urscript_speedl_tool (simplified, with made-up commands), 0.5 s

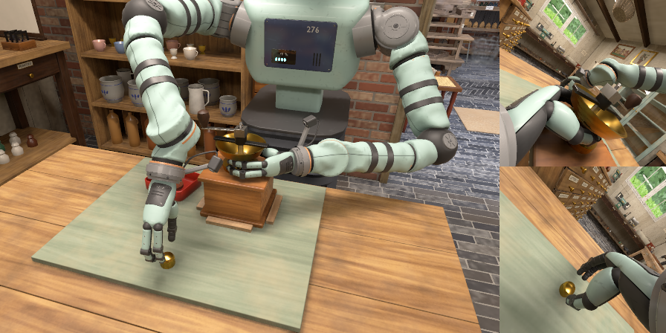R -141 433 457, 0 100 0, -27 0 -96, 38, tips 12 14 105, 20 65 106, 5 65 106. L -17 354 638, -93 1 36, 36 0 93, 50, tips 13 -9 105, 17 -69 105, 4 -74 105. Base. Camera 488, 1 51 86, 100 -2 0

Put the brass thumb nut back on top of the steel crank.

right: speedl(in_tool([0.001, 0.001, 0.054, 0.00, 0.00, 0.00]), a=5)
right: rq_move(136)
right: set_thumb([0.000, 0.000, 0.000])
right: set_index([0.000, 0.000, 0.000])
right: set_middle([0.000, 0.000, 0.000])
left: speedl(in_tool([0.000, 0.000, 0.000, 0.00, 0.00, 0.00]), a=5)
left: rq_move(146)
left: set_thumb([0.000, 0.000, 0.000])
left: set_index([0.000, 0.000, 0.000])
left: set_middle([0.000, 0.000, 0.000])
set_base([0.000, 0.000, 0.000])
